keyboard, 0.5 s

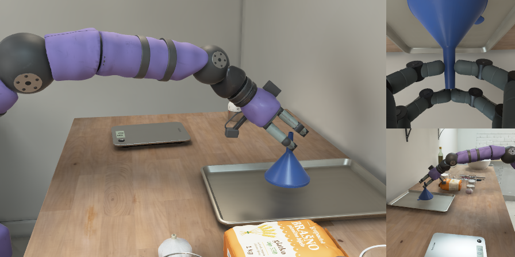R 221 316 863, 75 65 12, -16 0 99, 9, tips 18 -13 131, 18 12 131, -18 6 130, -18 -6 130. Camera 441, 0 32 95, 100 0 0

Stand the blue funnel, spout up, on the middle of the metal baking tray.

> d23 f29 w1 x9
